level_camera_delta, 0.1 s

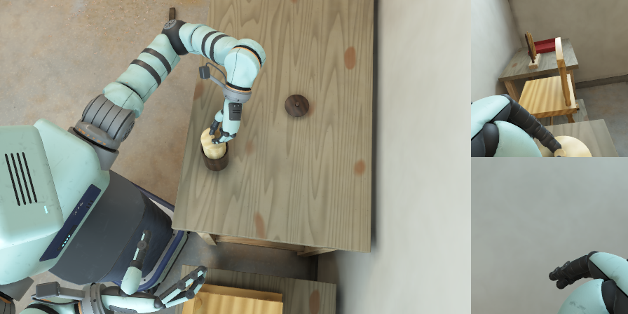R -93 569 26, 53 8 84, 85 -4 -53, 81, tips 13 -10 103, 18 89 104, 3 90 105. L -52 846 316, -51 85 -15, -27 1 96, 2, tips 14 -29 104, 13 -49 105, 5 -37 53. Camera 1893, 0 95 30, 100 0 0

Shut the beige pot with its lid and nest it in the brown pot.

R500501500500500500500 L501527500500500500499t502489497i501510497m500500500
